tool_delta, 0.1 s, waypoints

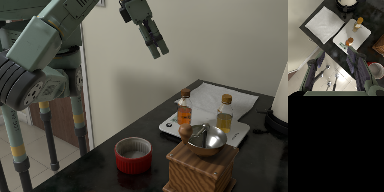R 36 196 753, 44 89 13, 9 10 -99, 60. Camera 434, 0 42 91, 100 1 0

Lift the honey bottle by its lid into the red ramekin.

R514539526484501516500
